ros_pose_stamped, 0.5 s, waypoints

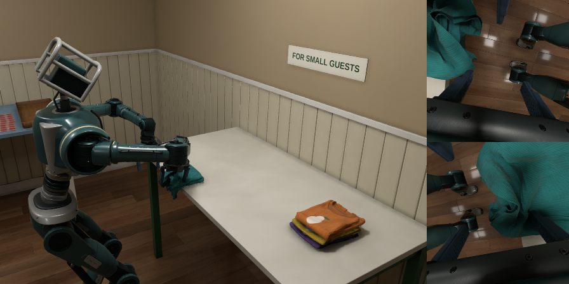R 445 -50 31, -14 20 -97, 99 1 -14, 110. L 369 59 75, -9 -15 -98, -100 0 9, 86. Base. Camera -174 -1500 874, 46 80 -38, 86 -50 0
right_pose: {position: {x: 0.4450, y: -0.0498, z: 0.0312}, orientation: {x: -0.704, y: -0.700, z: -0.020, w: 0.121}}
right_gripper: {position: 0.1097}
left_pose: {position: {x: 0.3689, y: 0.0595, z: 0.0753}, orientation: {x: 0.708, y: -0.701, z: 0.020, w: 0.086}}
left_gripper: {position: 0.0859}
base: {forward: 0.0000, left: 0.0000, turn_left: 0.000}

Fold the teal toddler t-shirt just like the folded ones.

right_pose: {position: {x: 0.4450, y: -0.0498, z: 0.0300}, orientation: {x: -0.703, y: -0.700, z: -0.019, w: 0.123}}
right_gripper: {position: 0.1098}
left_pose: {position: {x: 0.4426, y: 0.0596, z: 0.0850}, orientation: {x: 0.707, y: -0.702, z: 0.033, w: 0.071}}
left_gripper: {position: 0.0729}
base: {forward: 0.0003, left: 0.0000, turn_left: 0.000}
